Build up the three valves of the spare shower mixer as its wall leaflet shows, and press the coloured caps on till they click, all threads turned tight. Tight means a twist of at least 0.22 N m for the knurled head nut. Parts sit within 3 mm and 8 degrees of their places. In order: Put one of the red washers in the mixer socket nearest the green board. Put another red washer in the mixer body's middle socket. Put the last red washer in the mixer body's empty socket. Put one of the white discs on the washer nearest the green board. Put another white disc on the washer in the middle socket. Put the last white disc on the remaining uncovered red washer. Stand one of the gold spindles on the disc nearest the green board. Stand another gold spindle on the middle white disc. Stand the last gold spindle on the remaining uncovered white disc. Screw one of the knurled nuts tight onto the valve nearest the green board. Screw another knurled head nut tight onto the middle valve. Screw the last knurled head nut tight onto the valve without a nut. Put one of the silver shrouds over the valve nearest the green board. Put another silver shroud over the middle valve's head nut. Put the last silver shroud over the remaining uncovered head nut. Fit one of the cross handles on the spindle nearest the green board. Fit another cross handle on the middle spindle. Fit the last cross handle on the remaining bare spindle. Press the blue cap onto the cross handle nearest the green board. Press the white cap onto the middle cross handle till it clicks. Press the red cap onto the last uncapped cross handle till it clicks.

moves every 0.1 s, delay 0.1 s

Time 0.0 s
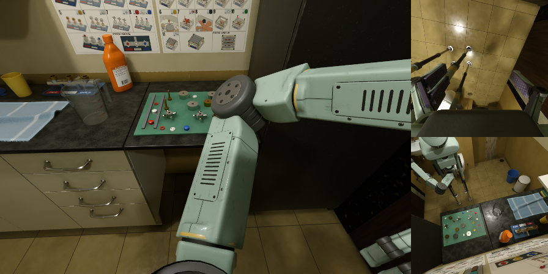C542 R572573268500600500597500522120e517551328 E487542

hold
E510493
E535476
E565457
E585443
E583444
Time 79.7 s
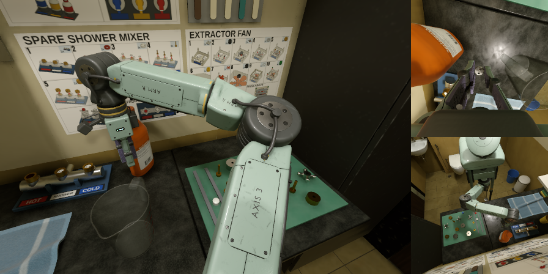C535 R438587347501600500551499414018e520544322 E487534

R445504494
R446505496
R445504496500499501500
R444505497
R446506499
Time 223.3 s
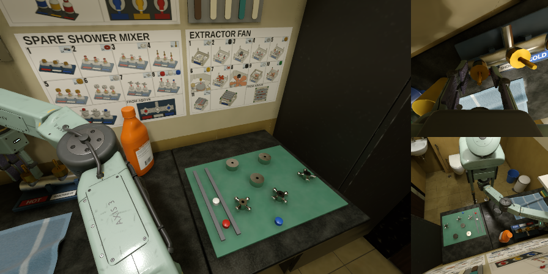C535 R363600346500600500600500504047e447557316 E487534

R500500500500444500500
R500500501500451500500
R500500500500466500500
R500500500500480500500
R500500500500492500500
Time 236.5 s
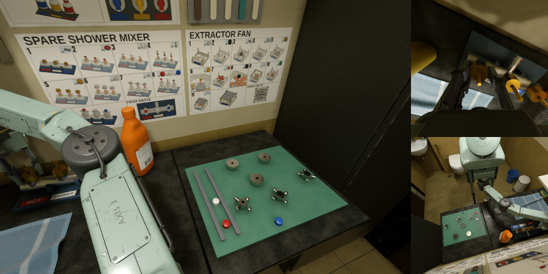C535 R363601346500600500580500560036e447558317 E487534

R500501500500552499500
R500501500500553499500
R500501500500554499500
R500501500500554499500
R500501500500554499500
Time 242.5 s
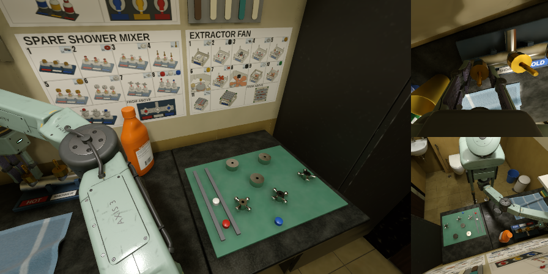C535 R363601346500600500599500486036e447557316 E487534

R500501501500554499500
R500501501500553499500
R500501501500553499500e499493496
R500501501500554499500
R500501500500553499500
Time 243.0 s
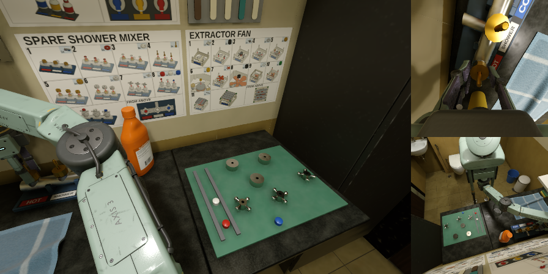C535 R363601346500600500550500414036e447555316 E487534

R500501500500554499500
R500500500500553500500
R500500500500552500500
R500500500500549500500
R500500500500531500500
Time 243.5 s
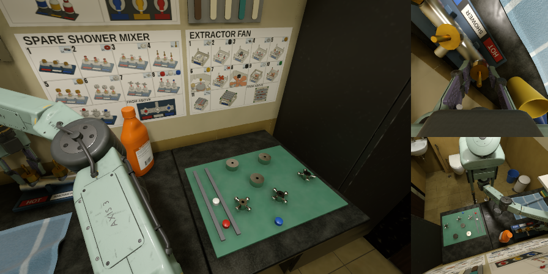C535 R363601346500600500447500415036e447553315 E487534

R500500500500511500500
hold
hold
R500500500500500500511
hold
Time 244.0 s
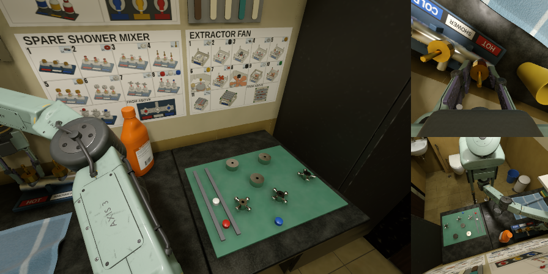C535 R363602346500600500433500426036e447553315 E487534

hold
hold
R500500500500498500500
R500500500500484500500
R500500500500469500500
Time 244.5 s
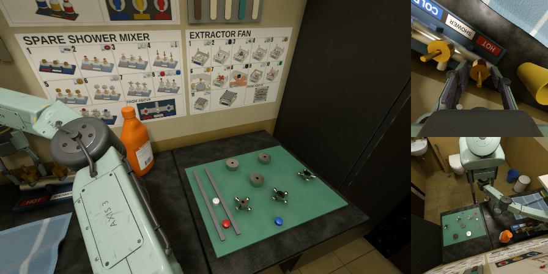C535 R363601346500600500436500423048e447553315 E487534

R500500500500457500500
R500500500500448500500
R501500501500445500500
R500500500500445500500
R500501500500445500500
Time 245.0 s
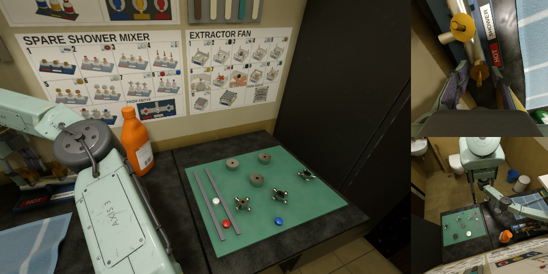C535 R363601346500600500518500402048e447555315 E487534

R500500499500446500500
R500500500500445500500
R500500500500445500500
R500500500500445500500
R500500500500445500500
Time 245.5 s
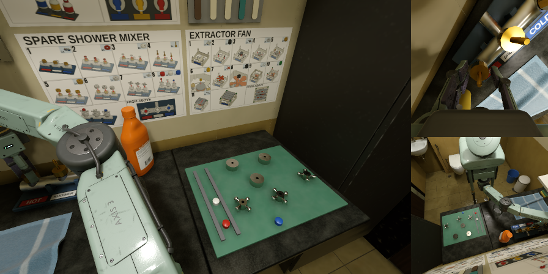C535 R363602346500600500594500465048e447557316 E487534

R500500500500446500500
R500500500500446500500
R500500500500444500500
R500500500500448500500
R500500500500458500500
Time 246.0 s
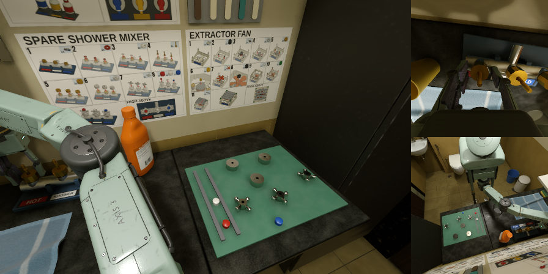C535 R363602346500600500579500561048e447558317 E487534

R500500500500473500500
R500500500500486500500
R500500500500496500500
hold
R500501500500500500478
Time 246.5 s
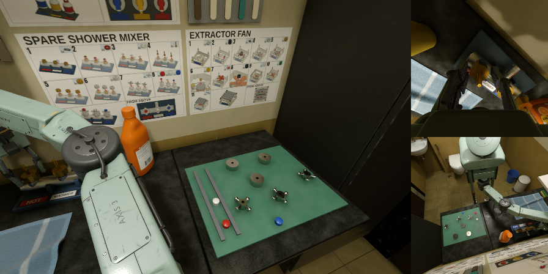C535 R363601346500600500554500584048e447559317 E487534

hold
hold
hold
hold
hold
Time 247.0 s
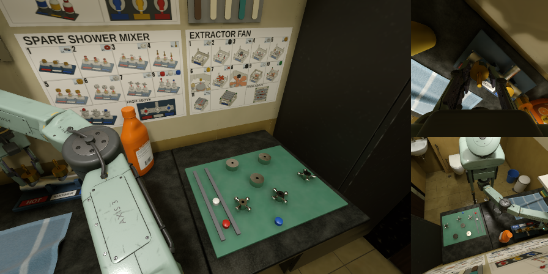C535 R363602346500600500554500584037e447559317 E487534

hold
hold
R500500500500501500500
R500500500500508500500
R500500500500517500500
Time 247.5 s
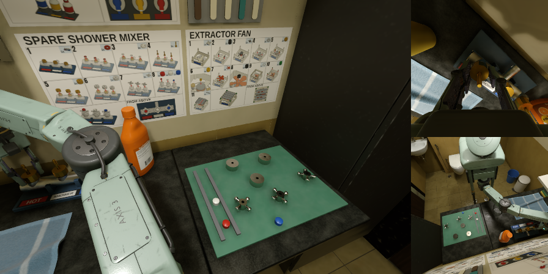C535 R363602346500600500555500583036e447559317 E487534

R500500500500532500500
R500500500500545500500
R500500500500552500500
R500500500500553500500
R500500500500553499500
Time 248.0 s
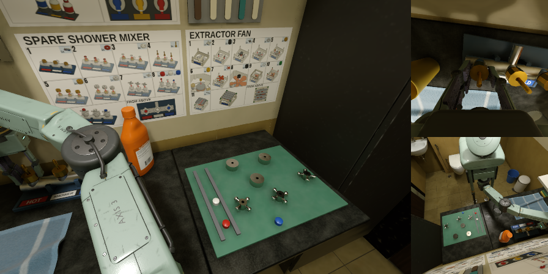C535 R363602346500600500597500525036e447558317 E487534

R500500500500553499500
R500500500500553499500
R500500500500554499500e498494496
R500500500500553499500
R500500500500553499500
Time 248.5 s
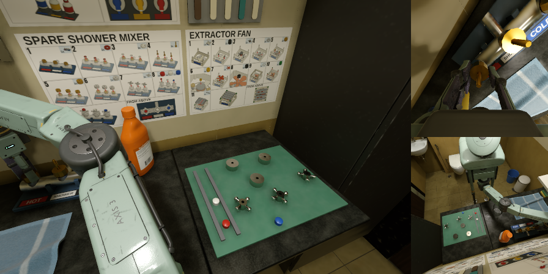C535 R363602346500600500575500433036e447556316 E487534

R500500500500553499500
R500500500500550499500
R500500501500531500500
R500500501499512500500
hold
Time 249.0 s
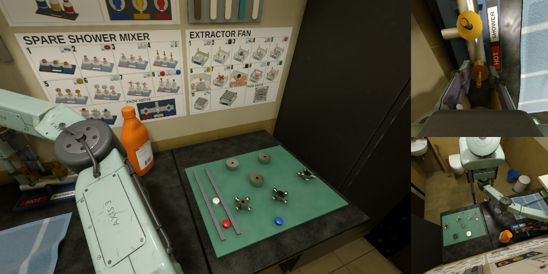C535 R363602346500600500509500400036e447555315 E487534

hold
R500500501500500500511
hold
R500500500
hold
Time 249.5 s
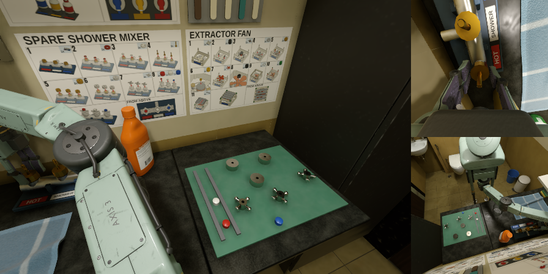C535 R363602346500600500507500400047e447555315 E487534

R500500500499497500500
R500500500499487500500
R500500500500475500500
R500500500500464500500
R500500500500457500500
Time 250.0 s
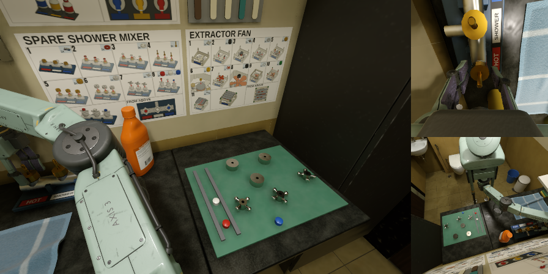C535 R363602346500600500532500405048e447556315 E487534

R500500500500456500500
R500500500500458500500
R500500500500466500500
R500500500500477500500
R500500500500489500500
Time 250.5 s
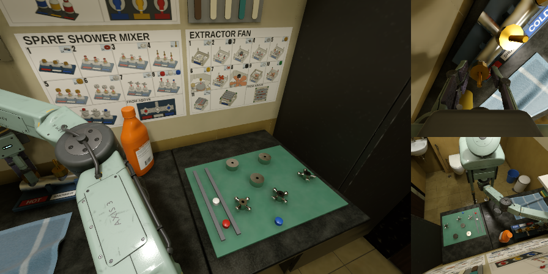C535 R363602346501600500584500446048e447557316 E487534

R500500500500496500500
hold
R500500500500500500478
hold
hold
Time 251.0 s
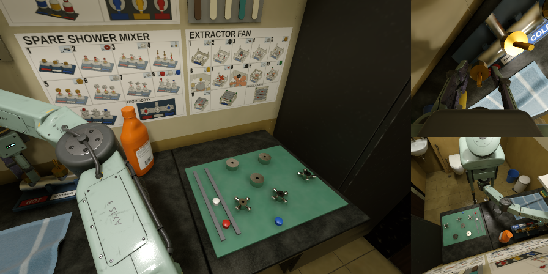C535 R363602346501600500589500455047e447557316 E487534

hold
hold
hold
hold
hold
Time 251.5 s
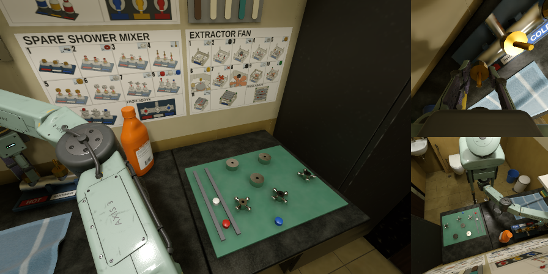C535 R363602346501600500589499455037e447557316 E487534

R500500500500502500500
R500501500500508500500
R500502500500516500500
R500502500500527500500
R500502500500536500500
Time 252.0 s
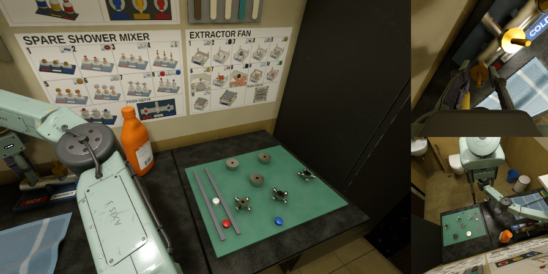C535 R363602346501600500581499441036e447556316 E487534

R500502500500540500500
R500502500500541500500
R500502500500537500500
R500502501500532500500
R502502501500531499500
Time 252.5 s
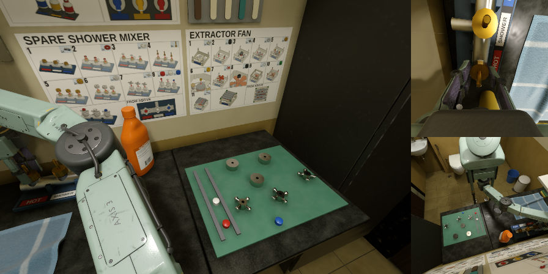C535 R363602346500600500533500406037e447556316 E487534

R500502501500529499500
R500502500500528500500
R500502500500527500500
R500501501500518500500
hold
